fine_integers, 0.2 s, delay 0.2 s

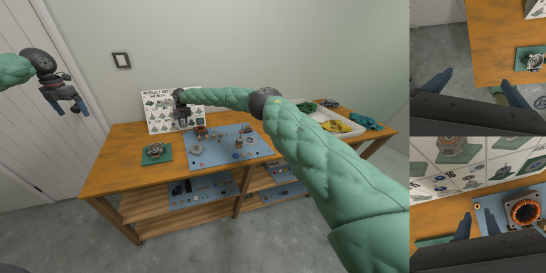R 921 218 929, 0 0 -100, 32 -95 0, 30. L 657 652 1148, 0 0 -100, 0 -100 0, 110. Camera 151 15 1461, 78 5 -63, 7 -100 1
92053,21771,92911,31003,5051,-9,2996,65674,65191,114817,31410,4,-28,11000

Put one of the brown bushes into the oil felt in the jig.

91932,21831,91894,30992,5054,31,2996,65627,65181,114852,31420,7,-27,11000
